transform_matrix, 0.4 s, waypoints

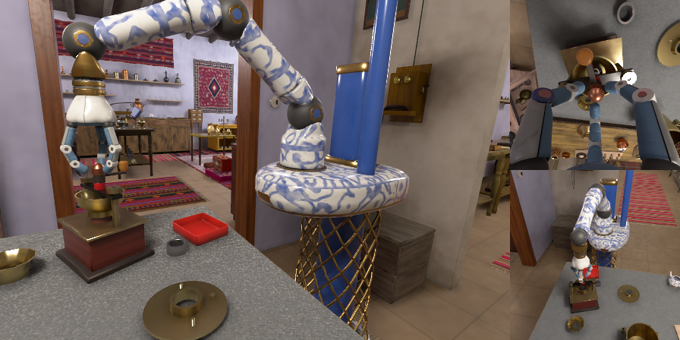R 626 -31 1007, -1 1 -100, 33 94 1, 36, tips 0 -26 146, 22 13 147, -22 13 146. Base. Camera 641 644 1140, -52 -83 -22, -85 53 4
matrix: -0.944 0.330 -0.008 0.626 0.330 0.944 0.013 -0.031 0.012 0.010 -1.000 1.007; gripper: 0.036; thumb: 0.000 -0.026 0.146; index: 0.022 0.013 0.147; middle: -0.022 0.013 0.146
base: 0.000 0.000 0.000

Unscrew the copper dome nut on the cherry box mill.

matrix: -0.300 0.954 -0.008 0.625 0.954 0.300 0.019 -0.031 0.021 -0.002 -1.000 1.008; middle: -0.022 0.012 0.146
